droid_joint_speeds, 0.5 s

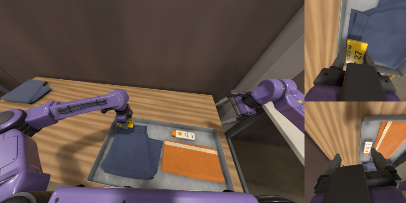R joints 171 94 20 116 74 101 -98, 439 -353 206, 16 34 -93, -98 -1 -17, 94. L joints 89 52 85 119 -60 -104 6, 429 163 105, 0 0 -100, -100 6 0, 54. Torso joints 731. Base. Camera 128 2 644, 66 2 -75, 3 -100 0

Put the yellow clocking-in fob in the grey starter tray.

[0.00, 0.00, 0.00, 0.00, 0.00, -0.01, 0.00, 0.00, -0.02, -0.63, 0.00, -0.25, -0.02, 0.03, 0.26, 0.46, 0.001, 0.000, 0.000, 0.000]
